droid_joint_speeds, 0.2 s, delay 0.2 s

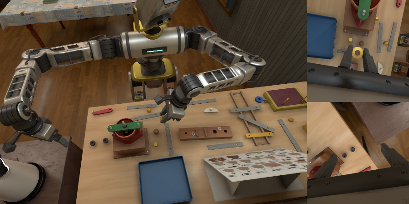R joints 119 68 -111 82 -81 97 33, 447 -454 223, 0 0 -100, -37 -93 0, 107. L joints 96 28 -81 101 -74 77 -20, 411 -6 234, -3 -42 -91, -100 6 0, 25. Torso joints 384. Base. Camera 745 -62 827, -57 3 -82, 12 99 -4

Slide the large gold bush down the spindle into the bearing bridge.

[0.00, 0.00, 0.00, 0.00, 0.00, 0.00, 0.00, 0.03, 0.20, -0.74, 0.06, -0.68, 0.07, 0.12, 0.06, 1.00, 0.000, 0.000, 0.000, 0.00]
